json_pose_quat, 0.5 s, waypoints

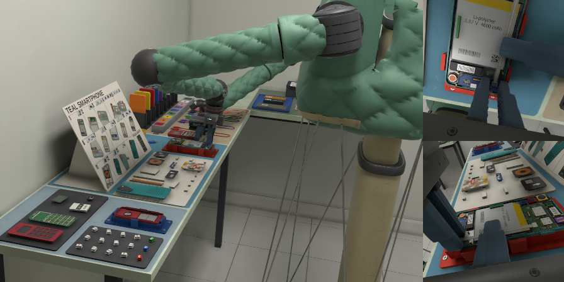R 559 -180 47, -1 95 -32, 100 1 0, 0. L 504 -172 45, 6 0 -100, 1 -100 0, 13. Base. Camera 93 1714 723, 20 -92 -33, -97 -23 7
{"right": {"position": [0.559, -0.180, 0.047], "rotation": [0.414, -0.572, -0.576, -0.411], "gripper": 0.000}, "left": {"position": [0.504, -0.172, 0.045], "rotation": [0.000, -1.000, -0.004, -0.030], "gripper": 0.013}, "base": [0.000, 0.000, 0.000]}

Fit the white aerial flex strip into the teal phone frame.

{"right": {"position": [0.560, -0.177, 0.055], "rotation": [0.409, -0.577, -0.580, -0.405]}, "left": {"position": [0.512, -0.126, 0.057], "rotation": [0.000, -0.999, -0.004, -0.041], "gripper": 0.030}}
